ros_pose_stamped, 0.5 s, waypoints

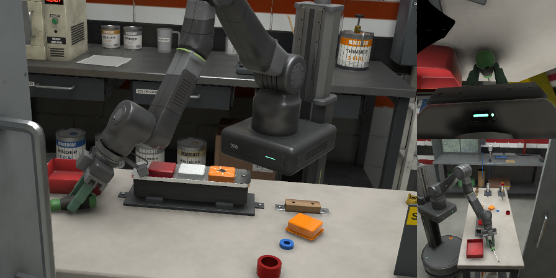R 733 -112 18, 46 -35 -82, 60 80 0, 32. Base. Camera 1318 695 546, -75 -56 -36, -62 79 5
pose: {position: {x: 0.7334, y: -0.1124, z: 0.0181}, orientation: {x: 0.302, y: 0.904, z: -0.097, w: 0.288}}
gripper: {position: 0.0324}
base: {forward: 0.0000, left: 0.0000, turn_left: 0.000}

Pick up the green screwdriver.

pose: {position: {x: 0.7388, y: -0.1059, z: 0.0287}, orientation: {x: 0.404, y: 0.864, z: -0.128, w: 0.274}}
gripper: {position: 0.0224}
base: {forward: 0.0000, left: 0.0001, turn_left: 0.000}
